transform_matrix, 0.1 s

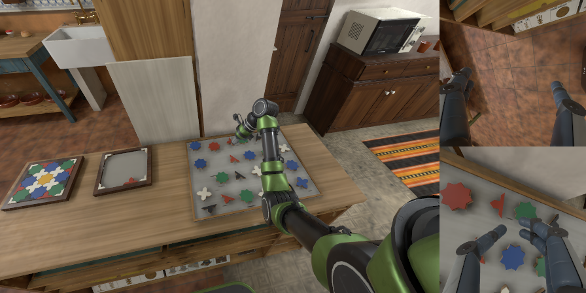R 703 -244 876, 46 -4 -89, 38 -90 23, 20, tips 0 -19 145, 12 18 147, -12 18 147. L 166 492 650, 13 42 -90, -27 -85 -44, 126, tips 0 75 145, 12 -74 147, -12 -74 146. Base. Head -12 47. Camera 111 -17 1499, 66 -14 -73, -21 -98 0
right matrix: 0.802 0.379 0.461 0.703 0.444 -0.896 -0.035 -0.244 0.400 0.233 -0.887 0.876; gripper: 0.020; thumb: 0.000 -0.019 0.145; index: 0.012 0.018 0.147; middle: -0.012 0.018 0.147
left matrix: 0.952 -0.273 0.135 0.166 -0.305 -0.855 0.421 0.492 0.000 -0.442 -0.897 0.650; gripper: 0.126; thumb: 0.000 0.075 0.145; index: 0.012 -0.074 0.147; middle: -0.012 -0.074 0.146
base: 0.000 0.000 0.000
head: -0.210 0.822

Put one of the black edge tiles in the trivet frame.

right matrix: 0.983 -0.048 0.177 0.710 -0.041 -0.998 -0.042 -0.301 0.179 0.034 -0.983 0.867; thumb: 0.000 -0.019 0.146
left index: 0.012 -0.074 0.146
